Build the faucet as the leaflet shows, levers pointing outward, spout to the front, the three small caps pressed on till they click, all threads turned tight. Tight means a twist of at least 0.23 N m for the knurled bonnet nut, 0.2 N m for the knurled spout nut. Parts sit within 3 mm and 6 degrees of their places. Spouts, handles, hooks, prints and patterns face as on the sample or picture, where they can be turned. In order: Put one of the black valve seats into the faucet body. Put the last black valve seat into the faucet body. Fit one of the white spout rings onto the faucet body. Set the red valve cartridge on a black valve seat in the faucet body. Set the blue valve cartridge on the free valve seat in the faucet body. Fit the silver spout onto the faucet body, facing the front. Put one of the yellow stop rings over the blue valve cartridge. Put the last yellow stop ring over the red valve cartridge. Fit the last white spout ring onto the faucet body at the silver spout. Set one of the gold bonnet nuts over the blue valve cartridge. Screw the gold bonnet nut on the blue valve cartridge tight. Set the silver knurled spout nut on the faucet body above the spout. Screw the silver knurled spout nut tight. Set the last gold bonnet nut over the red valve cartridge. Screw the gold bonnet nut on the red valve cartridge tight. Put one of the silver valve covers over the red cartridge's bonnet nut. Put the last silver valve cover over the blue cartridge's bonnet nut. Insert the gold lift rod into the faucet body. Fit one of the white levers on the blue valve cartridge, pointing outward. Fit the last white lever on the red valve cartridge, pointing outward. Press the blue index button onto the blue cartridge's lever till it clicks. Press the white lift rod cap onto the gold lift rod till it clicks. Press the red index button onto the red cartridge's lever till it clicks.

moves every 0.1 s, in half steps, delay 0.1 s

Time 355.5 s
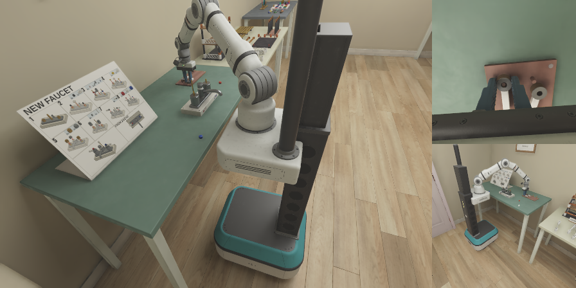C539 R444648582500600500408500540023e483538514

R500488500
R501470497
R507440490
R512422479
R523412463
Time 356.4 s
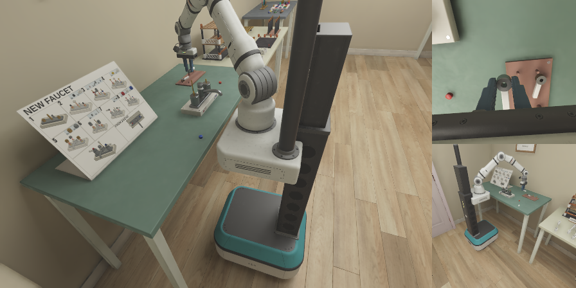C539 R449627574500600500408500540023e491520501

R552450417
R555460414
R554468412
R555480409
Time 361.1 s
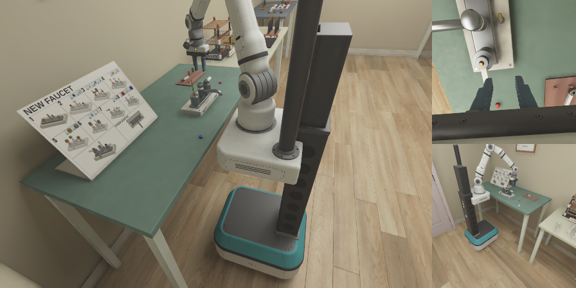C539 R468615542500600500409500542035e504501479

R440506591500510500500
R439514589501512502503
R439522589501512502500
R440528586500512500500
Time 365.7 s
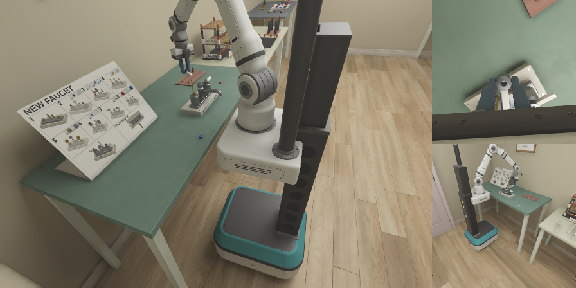C539 R449615539500600501582500557023e496503479

R525490414498584501500
R527494409498582501500
R527498400498580501500
R531504394498578501500
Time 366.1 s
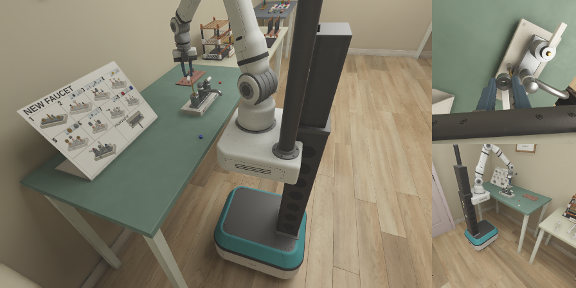C539 R454613523500600501600500509023e503497467

R529516399498564501500
R526526411498546501500
R516532442497524499500
R508532470
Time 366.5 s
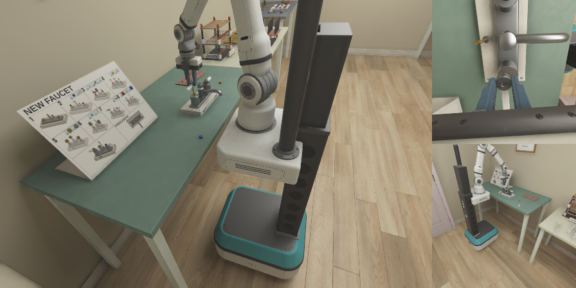C539 R460616501500600500593500462023e510493456

R502522490
hold
hold
hold
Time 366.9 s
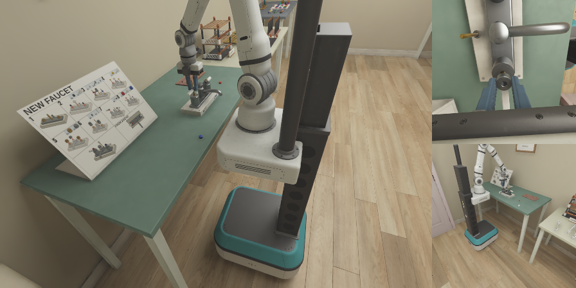C539 R461620499500600500592500461023e508493456

R498502501
R498508501
R498514501
R500520500
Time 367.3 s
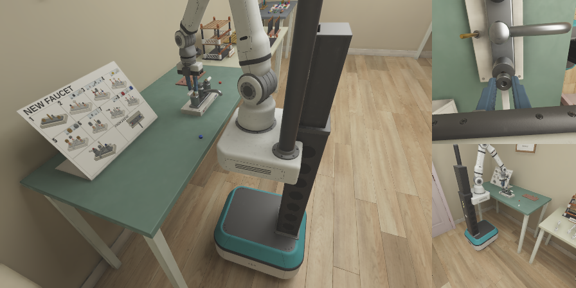C539 R460621499500600500592500461023e508493457

R500526500
R502534499
R502540499500500500500
R502544499
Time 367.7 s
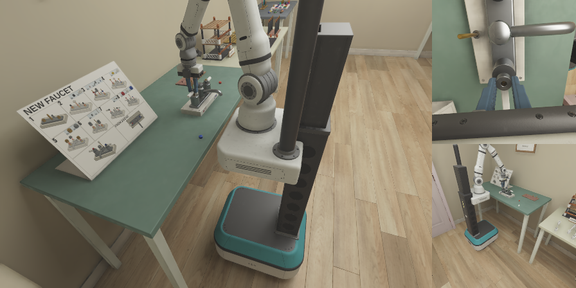C539 R460623499499600500592501461023e506494458

R502538499
hold
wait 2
R500532500
R500538500
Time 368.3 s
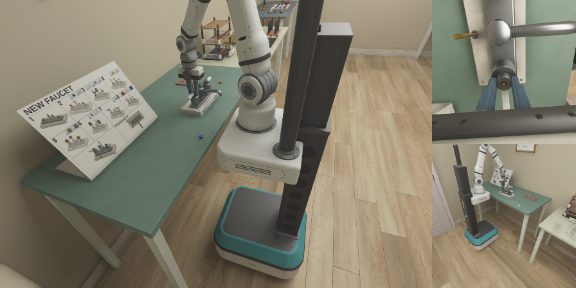C539 R460625499499600501592501461023e505494459

R500540500
R502538499
hold
hold
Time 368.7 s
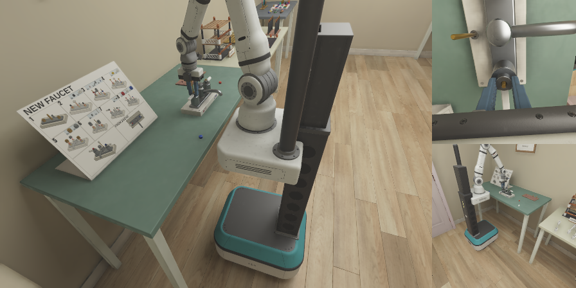C539 R460627499499600501592501461023e504495460

R502518499
R502502499497500499512
R502498499
hold
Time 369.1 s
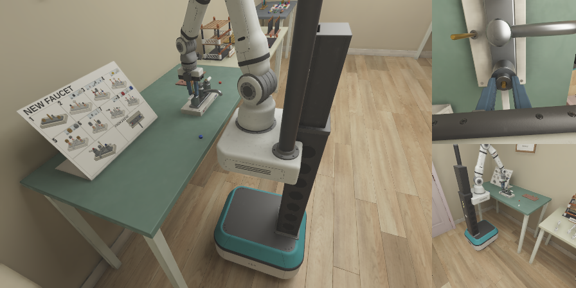C539 R460627499500600500592500461028e504495460

hold
hold
hold
hold
R499484498
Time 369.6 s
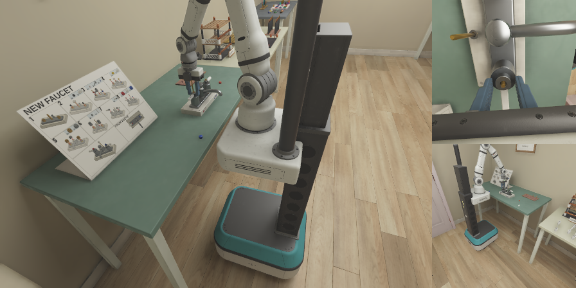C539 R460627499500600500592500461035e504495460

R500468491500498500500
R505458463496488502500
R509462432490474502500
R511474403484458503500
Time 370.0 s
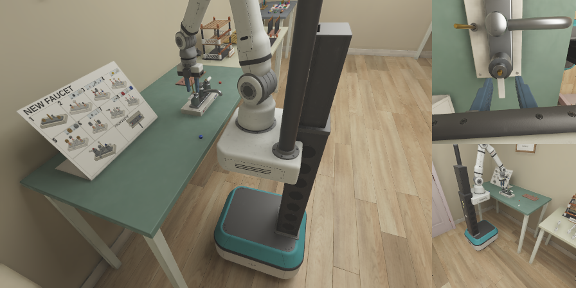C539 R461620494499600498594500466035e509493455

R513490389479446503503
R514506382477438502500
R515518383473434499504
R516528385472432495500
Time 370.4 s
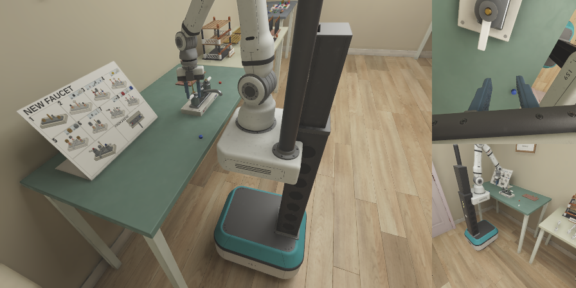C539 R464618472501599484600500504039e515491447

R517538391473432493500
R517554398474434492500
R518566408478440490500
R514576430482452490500
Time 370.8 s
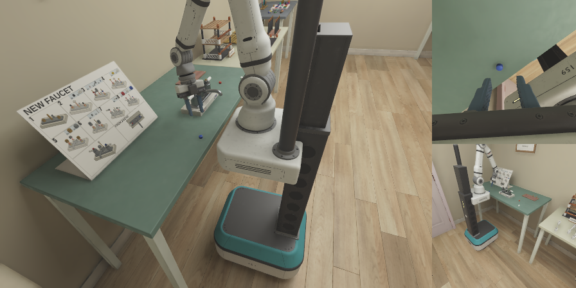C539 R467627450517594471587500549039e507492448

R511580451488464492500
R506566475493480494500
R502546490
R501522497
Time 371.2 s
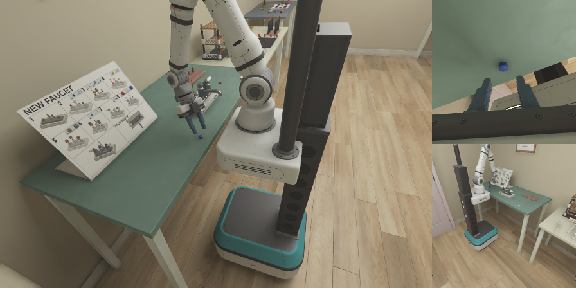C539 R469641442529591469574499567039e485500451

R502508499
hold
hold
R501510502500500500491
R501520502
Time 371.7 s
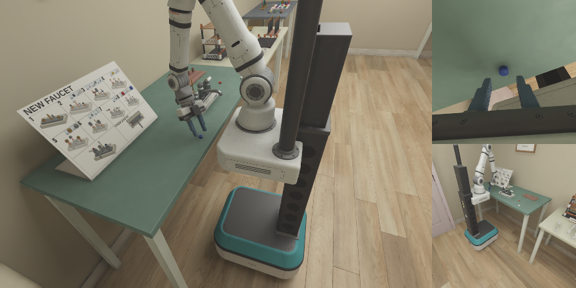C539 R469643442528591469575500567039e482501452

R500524500
R500520500500500500475
R500514500
hold
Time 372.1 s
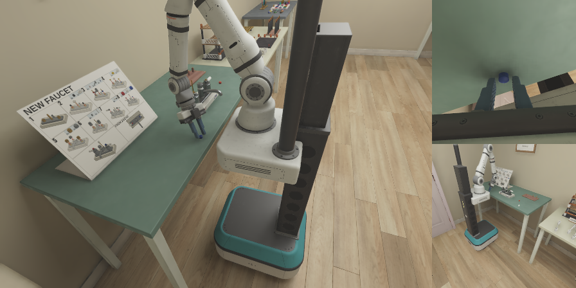C539 R469648442529591469575500567021e477504453

hold
hold
R501488502
R501468506
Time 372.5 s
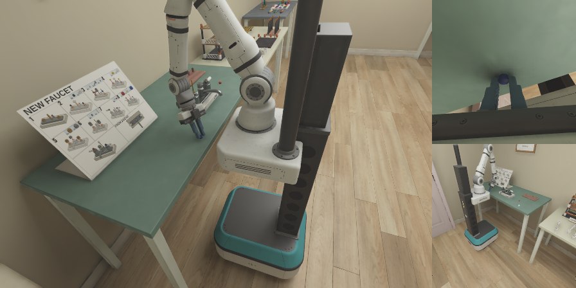C539 R469648442529591469575500567016e477504453

R503442521500496500500
R505426540500494500500
R507424563500490500500
R508428580500488500500
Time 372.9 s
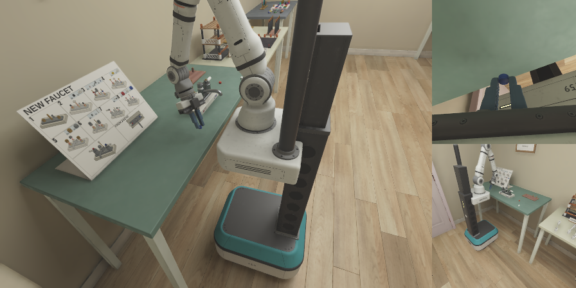C539 R470638446529591469573500568016e488499452

R506438592502486499500
R507444598502484499500
R509452603501482497500
R508458606502482499500
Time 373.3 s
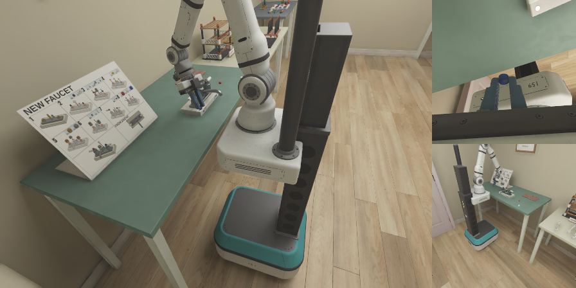C539 R471623466531591472565501576016e500495454

R509466608502482499500
R508470610502482499500
R509474612502482499500
R507476613502482499500
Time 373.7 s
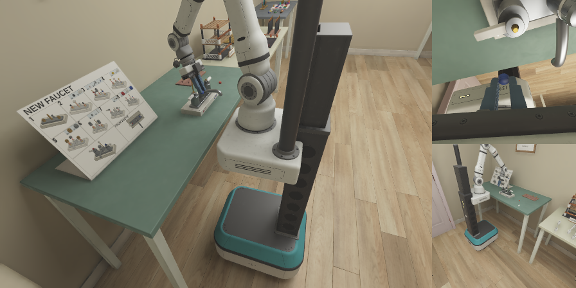C539 R473616488534591476556501583016e503495459

R507482613502482499500
R507486613500484500500
R508494615499486498500
R507500613502486499500
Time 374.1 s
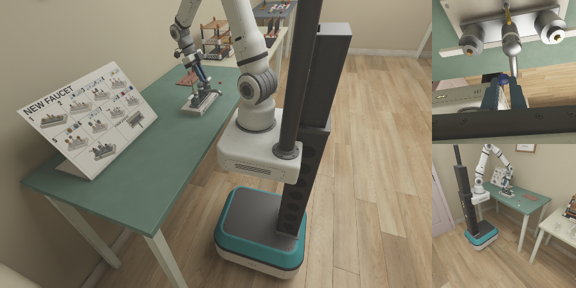C539 R474613508536591480547501588016e501498468

R507514602502490499500
R506524585502492499500
R504532557
R500530529
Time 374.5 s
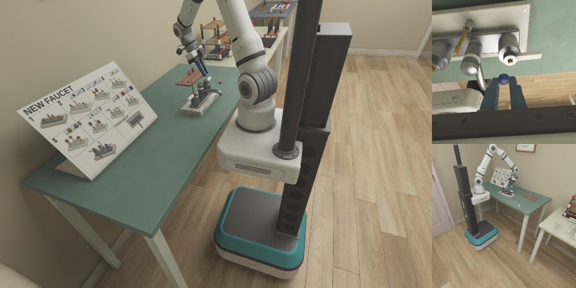C539 R476616530538591483540500592016e497503479

R499518507
hold
R500502500
hold
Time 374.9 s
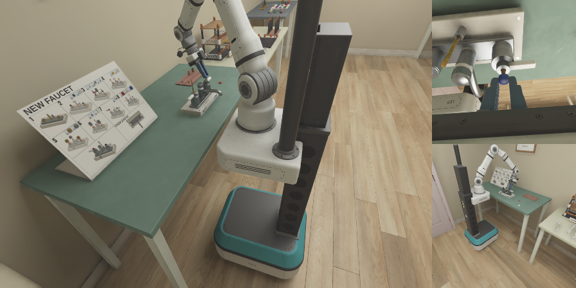C539 R476619532539591484540500592016e495506483

hold
R500506500
R502514499
R502520499
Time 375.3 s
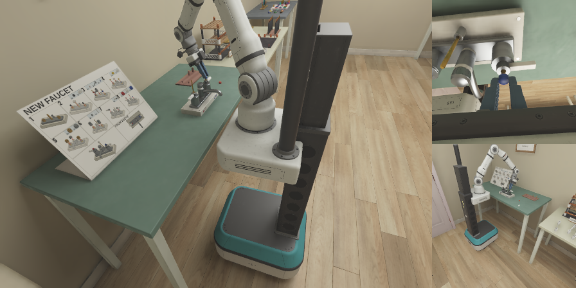C539 R476620532538591484540500592016e495506483

R500522500
R500522500
R500522500
R502522499
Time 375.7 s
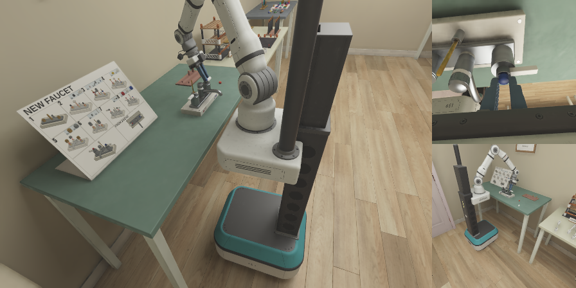C539 R476622532539591484540500592016e494507485

hold
hold
R502512499
R502502499499500503512
R502500499
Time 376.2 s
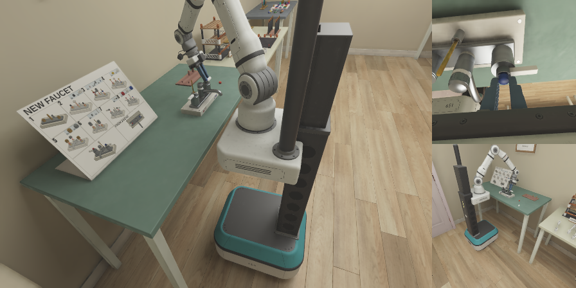C539 R476622532539591484540500592016e494507485

hold
hold
hold
hold
R503484501
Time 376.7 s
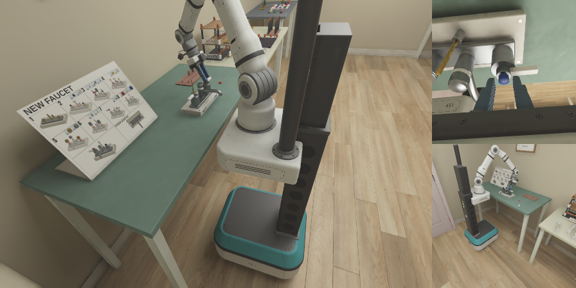C539 R476622532538591483540500592028e494507485

R507466506
R520450520503500503500
R539446537503500507500
R556458556505500511500
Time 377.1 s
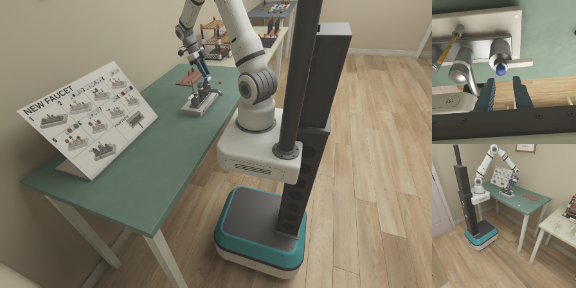C539 R477617534537591484540500592028e497505482

R569476570506500513504
R576496575506500513500
R577506577507500515507
R574518576509500516500
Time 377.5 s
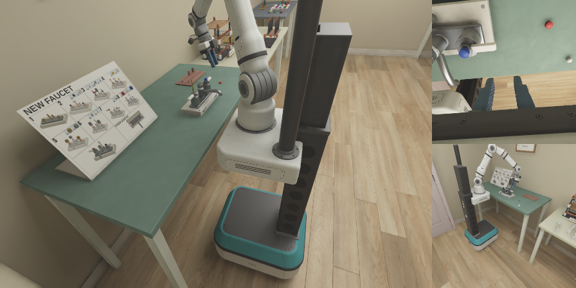C539 R488611545530594487540500592030e506503484

R573526574510500517500
R572534573508500518500
R571538573508500518500
R569546570507500516500
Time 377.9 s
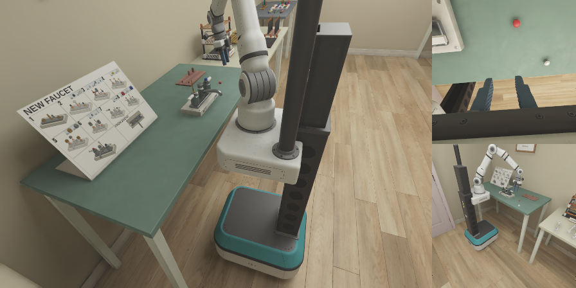C539 R506616563517598492540500592035e514505491

R566550569508500514503
R562558564508500514500
R558566560508500512500
R546572549505500511500
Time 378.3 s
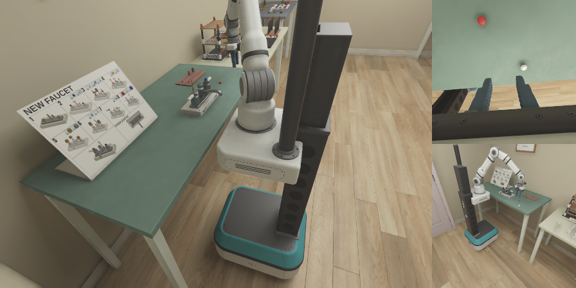C539 R519626577505600497540500592038e522512502

R534572537503500507500
R520558520
R508540507
R500518500
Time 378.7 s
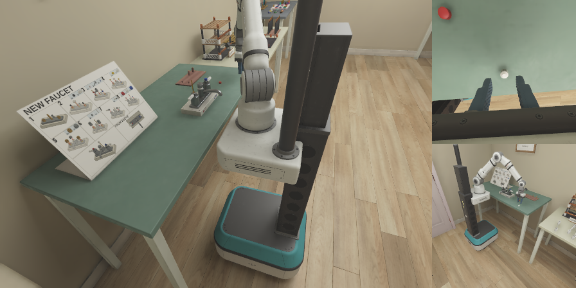C539 R527640584500600499540501592038e527521512

R500506500
hold
hold
R499514498500500500491
R500526496
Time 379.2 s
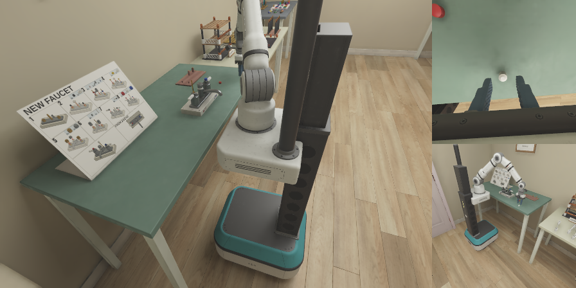C539 R527643585500600500540500592038e527523514

R500534496
R500530500500500500479
R500520500
hold
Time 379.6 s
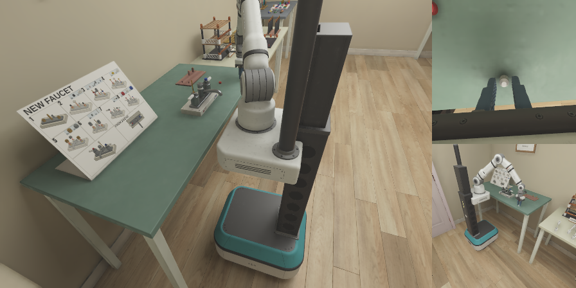C539 R527649584500600500540500592020e527525516

hold
R499488498
R497468497
R489440490
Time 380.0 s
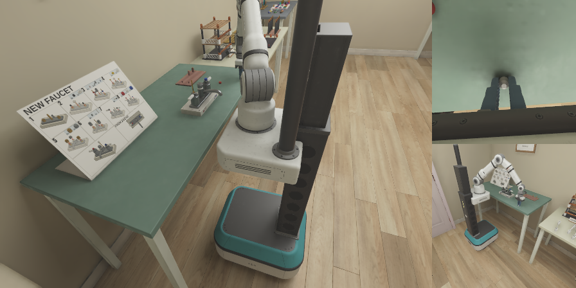C539 R527649584500600500540500592014e527525516

R478422479
R463416466
R451418454
R442426445
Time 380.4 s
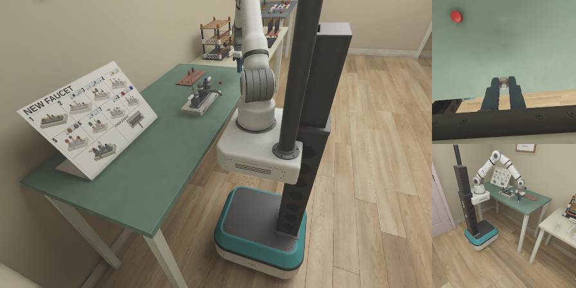C539 R523635580500600500540500592014e525517507

R436432441
R433440438
R430446437
R426452434
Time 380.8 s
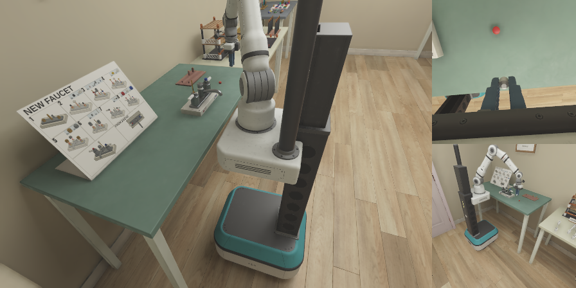C539 R510620569500600500540500592014e520506493

R426456433
R425462431
R422466430
R421470428
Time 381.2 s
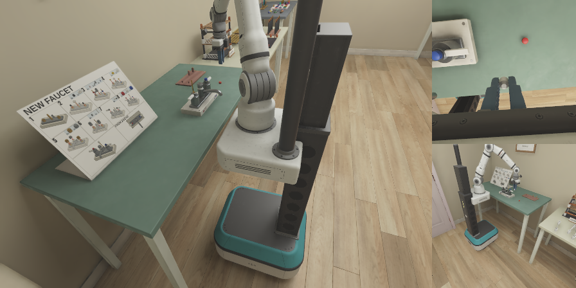C539 R497612557501600500540500592014e515499480

R421472428
R421476428
R420480429
R420488429
